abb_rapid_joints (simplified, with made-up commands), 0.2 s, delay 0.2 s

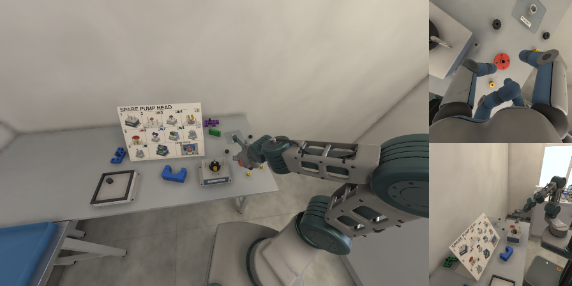R joints 45 -105 -5 136 23 28 125, 444 110 960, 45 10 -89, 19 -98 -1, 29, tips 0 -24 158, 62 0 158, 0 24 157, 24 0 98. Torso joints 574. Base. Head 12 49. Camera 17 179 1544, 65 13 -75, 20 -98 0
MoveAbsJ [44.7,-105.3,-4.8,136.1,23.0,27.5,125.1], v10, fine, tool0;
g_MoveTo 28.6;
Set_thumb [0.0,-23.8,157.5];
Set_index [61.6,0.0,157.6];
Set_middle [0.0,23.7,157.3];
Set_ring [23.5,0.0,98.4];
Set_torso [574.4];
Set_base [0.0,0.0,0.0];
Set_head [11.6,48.7];

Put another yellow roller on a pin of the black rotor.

MoveAbsJ [57.9,-109.5,9.6,136.7,29.4,-1.2,125.6], v300, fine, tool0;
g_MoveTo 28.4;
Set_thumb [0.0,-24.4,157.2];
Set_index [61.9,0.0,157.6];
Set_middle [0.0,23.8,157.2];
Set_ring [23.4,0.0,98.9];
